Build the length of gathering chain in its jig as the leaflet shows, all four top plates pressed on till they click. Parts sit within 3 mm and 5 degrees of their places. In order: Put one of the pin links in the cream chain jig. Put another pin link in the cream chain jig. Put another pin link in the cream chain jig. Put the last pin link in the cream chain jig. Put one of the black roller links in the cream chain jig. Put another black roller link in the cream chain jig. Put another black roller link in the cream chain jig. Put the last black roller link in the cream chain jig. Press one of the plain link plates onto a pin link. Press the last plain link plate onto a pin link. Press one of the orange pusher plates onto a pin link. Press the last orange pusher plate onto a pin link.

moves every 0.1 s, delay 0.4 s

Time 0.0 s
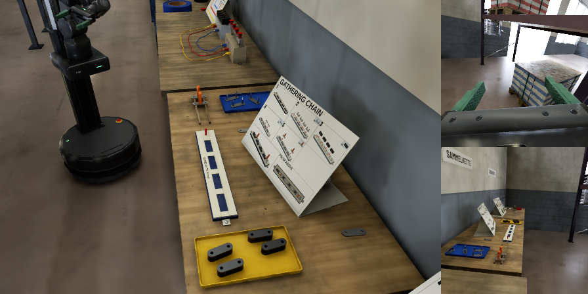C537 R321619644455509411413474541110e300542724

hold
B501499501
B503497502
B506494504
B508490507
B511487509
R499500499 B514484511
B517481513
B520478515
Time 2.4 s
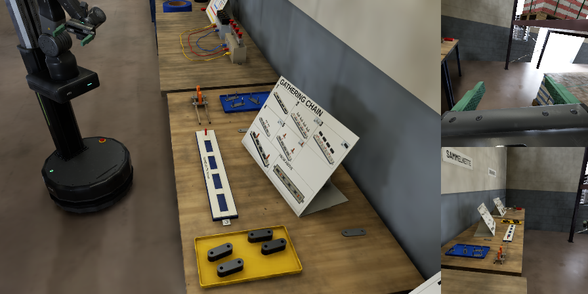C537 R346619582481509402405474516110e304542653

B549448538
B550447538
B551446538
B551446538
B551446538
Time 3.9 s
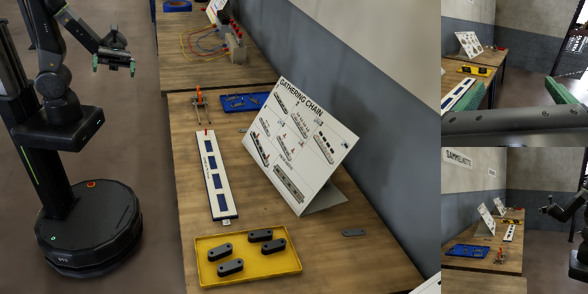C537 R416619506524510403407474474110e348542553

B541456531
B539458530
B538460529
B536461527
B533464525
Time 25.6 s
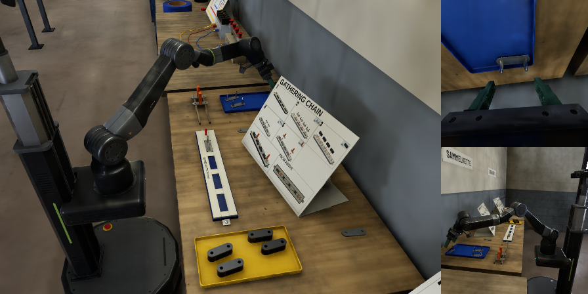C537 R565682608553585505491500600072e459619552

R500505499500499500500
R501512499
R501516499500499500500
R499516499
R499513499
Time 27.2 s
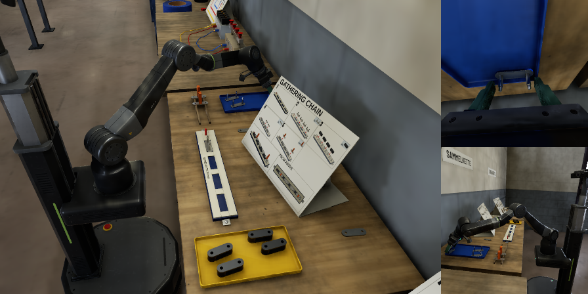C537 R565692608553585505489500599057e460621553

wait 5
R499491499
R499483497
R495475490
R489472481
R482476468
R477484458500499500500
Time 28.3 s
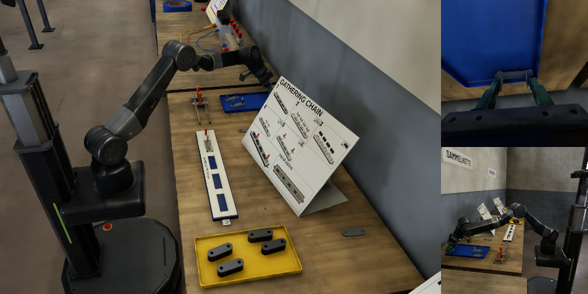C537 R565689608553585505489501599057e460621552

R474490453
R473492452
R474493452
R474493453500499501500
R474494452
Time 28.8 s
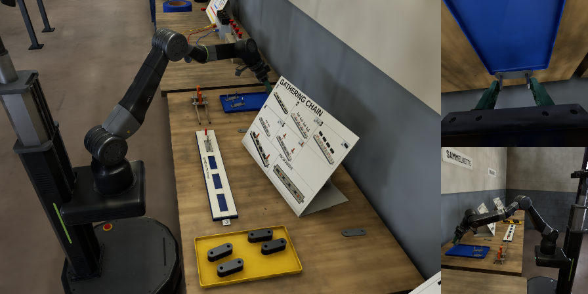C537 R556678592553585506488500599057e450601538

R473495452
R473496452
R474496452500499500500
R474497452
R474497453
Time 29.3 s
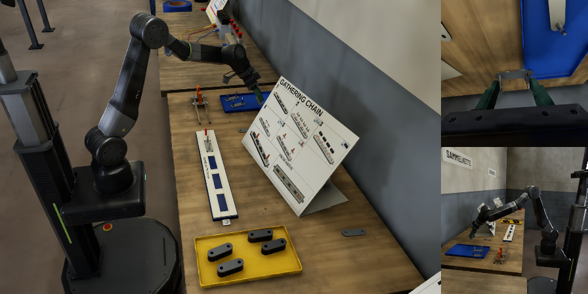C537 R542675566552585507487500599057e437586521

R473498453499499500500
R473499452
R474500452
R474501453
R474502453
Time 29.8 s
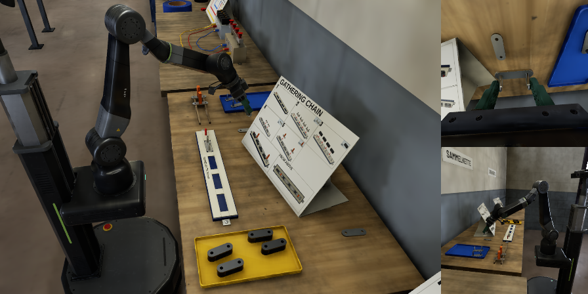C537 R528674540553585508486500599057e422577505

R474503453500499500500
R474504452
R474503453
R474504453499500501500
R475505454499499501500
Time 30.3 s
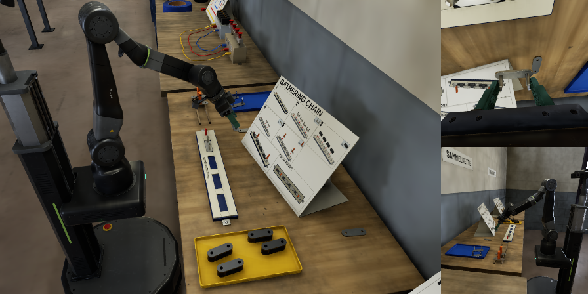C537 R513675514553585508484500599057e407573493

R478508459
R482511467
R489513479
R495512490
R498508496
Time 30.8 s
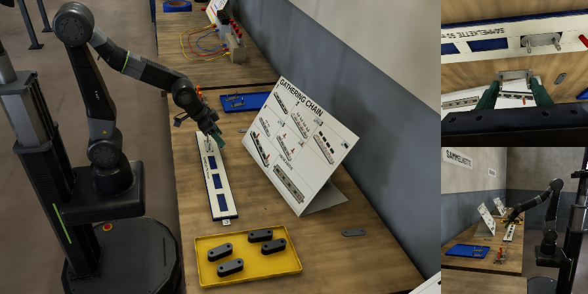C537 R499678488552585509482500598057e394573489

hold
R500500500
hold
hold
hold
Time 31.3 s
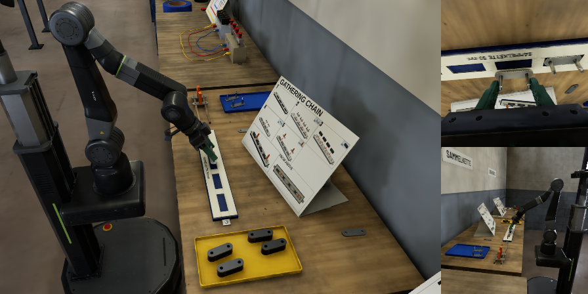C537 R495683480552585509483500598057e396573489

R500500501
R501501501
hold
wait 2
R498505501503500502500
R497510502505499504500
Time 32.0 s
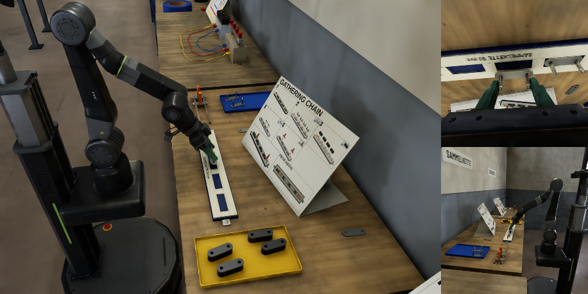C537 R495684481552585509483500598057e396573489

R498510501504499504500
R500508500502500503500
R501505499
R502502498
R501501499499500498500
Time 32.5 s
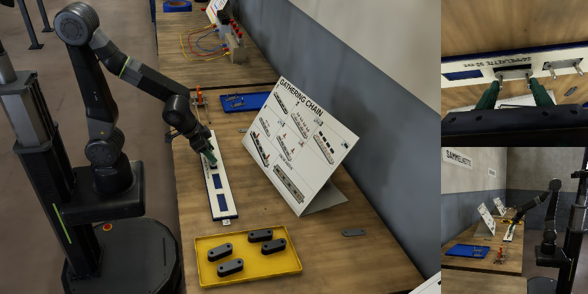C537 R494687481548587514482495598057e400573489

R500501500497500496500
R499502501496500494500
R498502501497500494500
hold
hold
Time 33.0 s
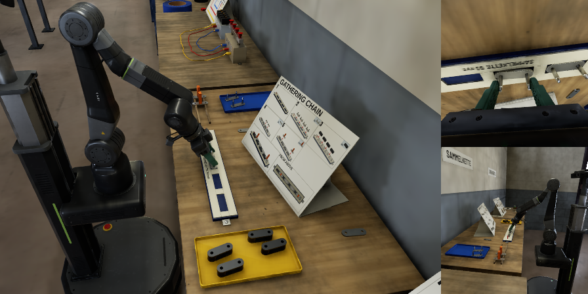C537 R495689480549586512482496598057e402573489

hold
R500500500500500500514
R500500500500500500512
hold
hold
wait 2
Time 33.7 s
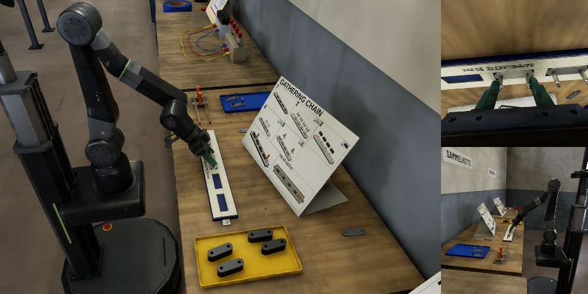C537 R495689481554584510482500598057e401573489

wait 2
R500492501
R500484502
R500476508499497500500
R502473516499493500503
R504479528500488500500
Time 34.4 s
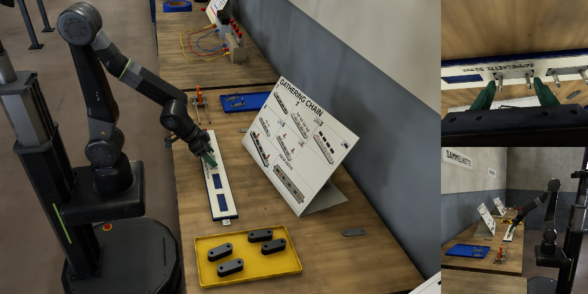C537 R495688481554584510482500598069e400573489

R506488538500484501500
R507493542500481501500
R507496543500481501500
R506497543500481501500
R506498543500481500500
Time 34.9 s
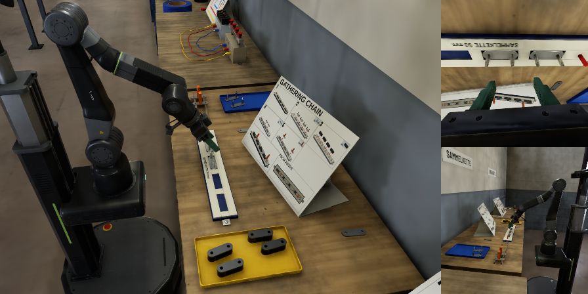C537 R496677492551584518466501594069e392573488

R506498542500481500500
R507498542500481501500
R507499543500481501500
R506499543500481500500
R506499543500481500500
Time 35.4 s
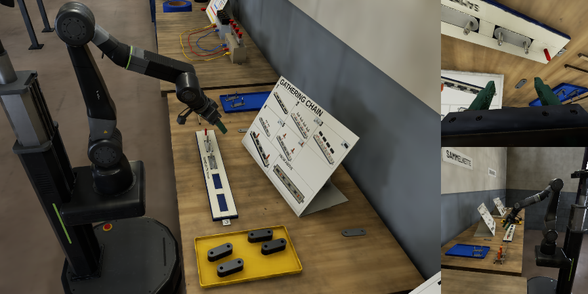C537 R500675516541585533435502576072e399573490

R506499542500481501500
R506499542500481501500
R506499542500481500500
R506500542500481500500
R506500541500482500500
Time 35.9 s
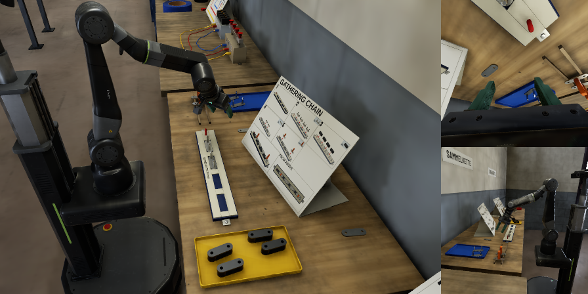C537 R504675539525586544412501548072e412574496

R506500541500482500500
R506500541500482500500
R506501542500481500500
R506501541500481500500
R506501541500482500500
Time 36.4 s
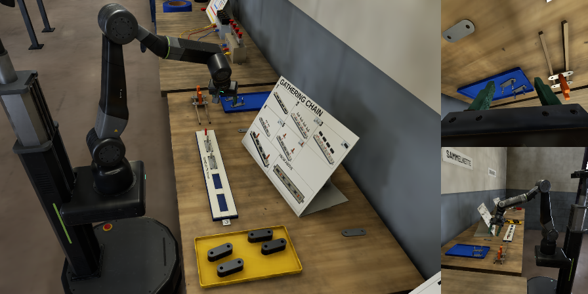C537 R507675563508586550401501514072e426578506

R505501541500482500500
R505501541500482500500
R505503540500482500500
R505506536500484500500
R504508531500486500500
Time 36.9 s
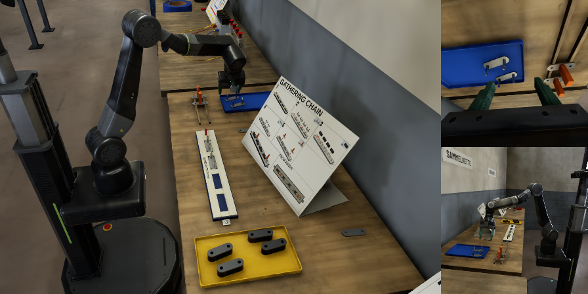C537 R511676586490587548402501478072e440587520

R502510520500491500500
R501511509500496500500
R500506502
R500502500501500500500
hold
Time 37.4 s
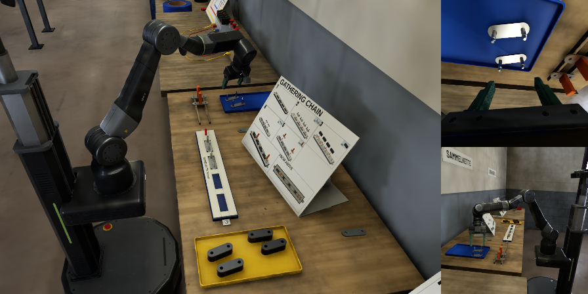C537 R513680604477588542412500452072e450599534

hold
hold
hold
R499498498
R498497497
hold
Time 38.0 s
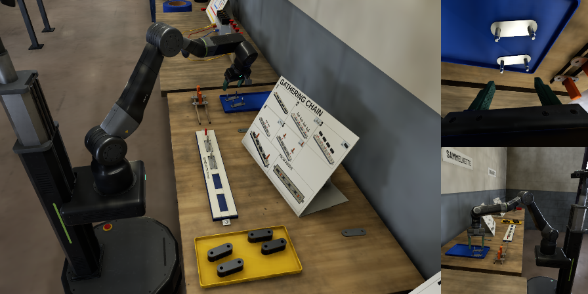C537 R514682605476587542413500451072e451600535

hold
hold
R500506499
R500513498
R500517498
R500516499
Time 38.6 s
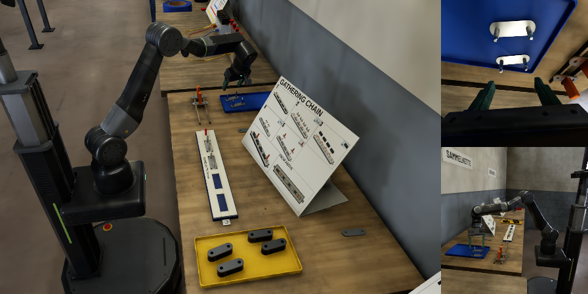C537 R514681605476587543413500451072e451599535

R499514499
R499512499
R499507499
hold
hold
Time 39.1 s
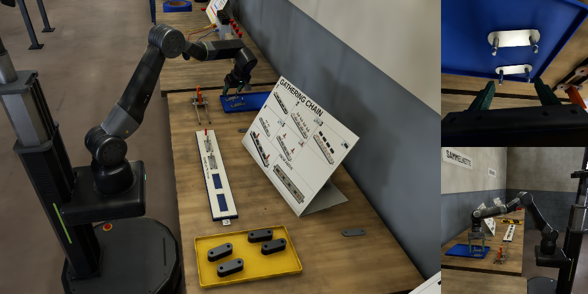C537 R514690605476587543413500451072e453602536

R500498499500500500460
R500498499500500500460
R499499498500500500460
hold
R499499499500500500460
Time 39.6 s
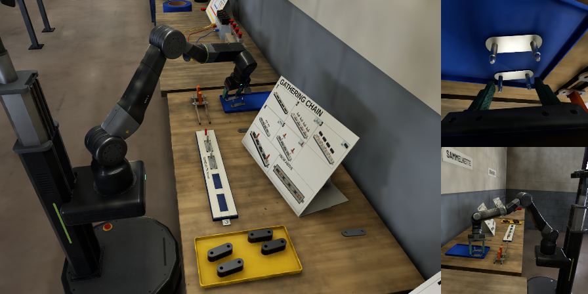C537 R514692605476587542413500451072e454602537

R500499500500500500490
R500499499500500500490
R499499499500500500490
hold
hold
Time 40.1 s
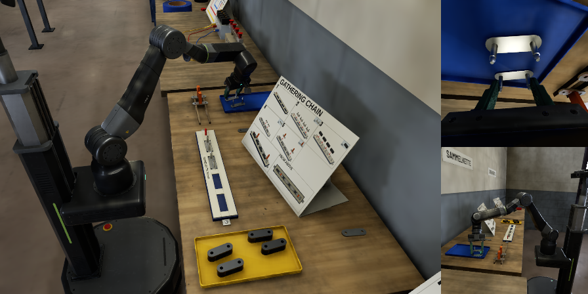C537 R514692605476587542413500451057e454602537

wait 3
R499491499
R499483497
R498475489500503499500
R498473479500507500500
R496477465501513500500
R495485454500517500500
R495490448500518500500
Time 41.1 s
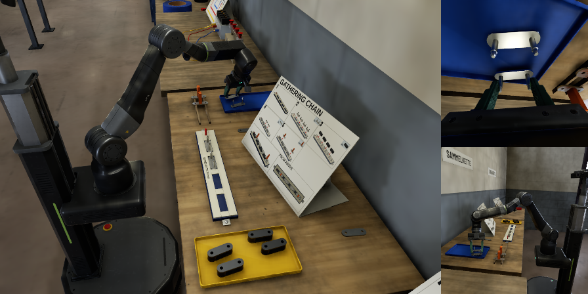C537 R514687604477588542412500452057e451599534

R495493449500518500500
R494494449500518500500
R494493449499518500500
R494494449499519500500
R495495449499519500500
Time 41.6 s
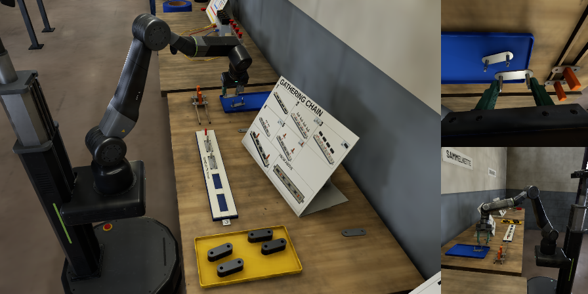C537 R512678582490587548402500478057e439586517

R495495449500518500500
R494495449500518500500
R494496449499518500500
R495497450499518500500
R495499450500519500500
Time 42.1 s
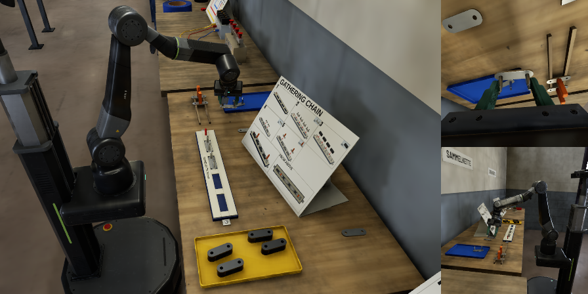C537 R509676554507587548401500514057e425577502

R495499450500519500500
R495500450499518500500
R495500449499518500500
R495501449499519500500
R495502450499519500500
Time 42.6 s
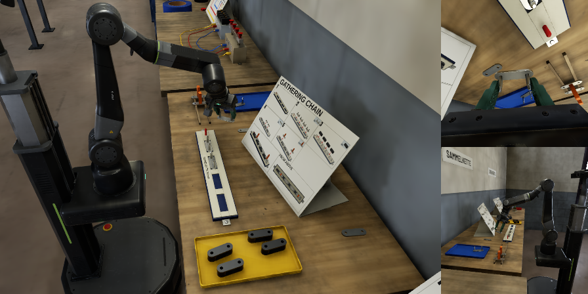C537 R506674526523587543412500548057e412574493

R495502450500519500500
R495503449500519500500
R495503450499518500500
R496503450499518500500
R496504450499519500500
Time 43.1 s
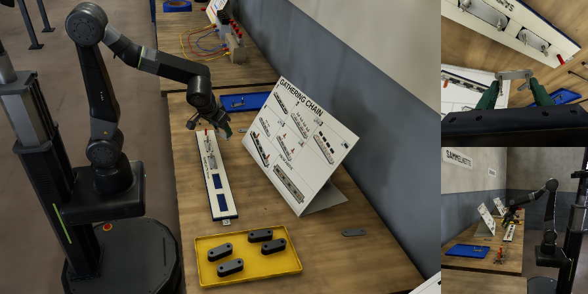C537 R503675498537587532435500576057e404573489

R496506450499519500500
R496508455499516500500
R497511463500514500500
R498513477500509500500
R500513489499504500500
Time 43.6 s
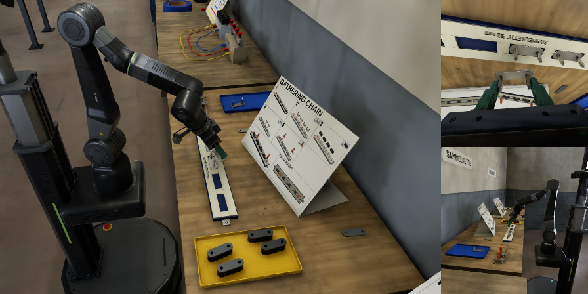C537 R501677470546587517465500594057e403573488

R500508496
hold
hold
hold
hold
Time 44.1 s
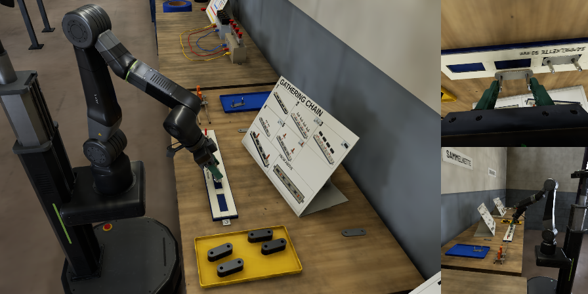C537 R499684456548587508483500598057e408573486

hold
R501500502
hold
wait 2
R498506501503500504500
R497511501505499508500
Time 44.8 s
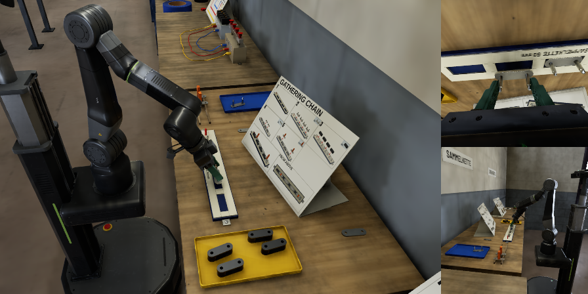C537 R500684456549587508482501598057e408573486

R499511501504499507500
R500508500503500504500
R500505499
R501502499500500500500
R501501499498500498500
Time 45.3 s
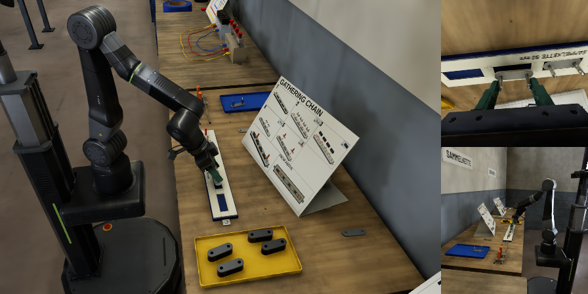C537 R499687456542590513482495598057e413574484

R501501500497500495500
R499501501496500494500
R498501501496500495500
hold
hold
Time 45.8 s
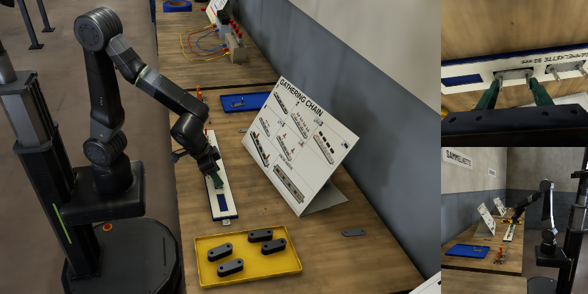C537 R500689456542590513482494598057e414574483

hold
R499500501500500500514
R499500501500500500512
hold
hold
hold
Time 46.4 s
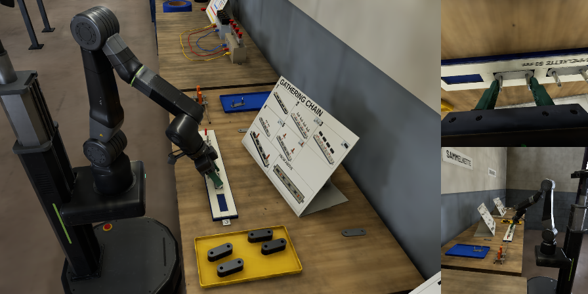C537 R499690456547588509482500598057e413574484

hold
R500500500
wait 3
R500492500
R500484502
R500476508500498499500
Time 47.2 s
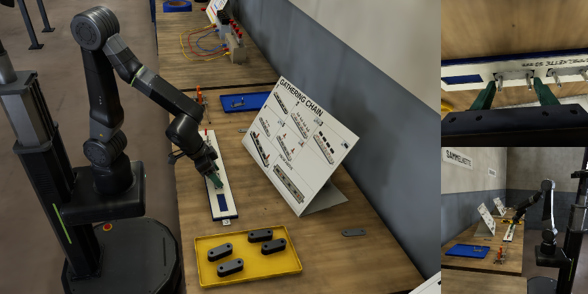C537 R499690456547588509482499598069e413574484

R502473516500495499503
R505478530500489500500
R507487541500484500500
R507493546500482500500
R507496546500481500500
R507497546500481500500
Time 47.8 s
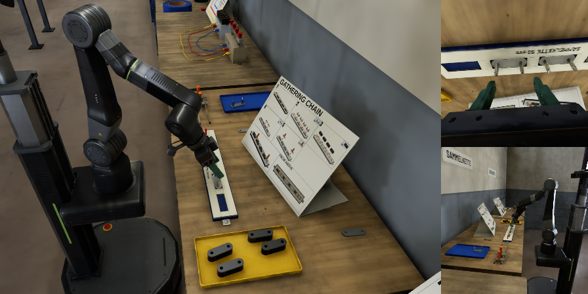C537 R500679461547587512476500597069e404573487

R507497546501481500500
R507497546501482500500
R507498546501482500500
R507498547501481500500
R507498546500481500500
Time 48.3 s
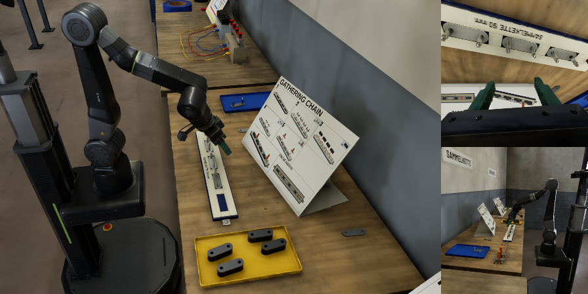C537 R504676486540588526445500583072e406573489

R507498546500482500500
R507498546501482500500
R507499545501481500500
R507500545501481500500
R507500546501482500500
